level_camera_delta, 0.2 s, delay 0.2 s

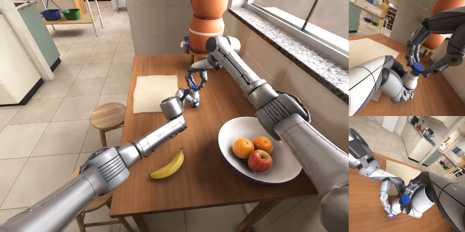R 103 474 696, 0 100 0, -89 0 45, 25, tips 15 30 134, 25 71 135, 6 72 134, -11 68 131. L 104 544 699, 78 50 38, 44 0 -90, 34, tips 14 -24 134, 25 -74 135, 7 -75 135, -10 -72 131. Camera 601, 0 70 72, 100 0 0

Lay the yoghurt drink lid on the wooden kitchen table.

R538503514500512500485t499523492i498486496m500494498r500501500 L500500500500500500502t500501500i500499500m500499500r500499500
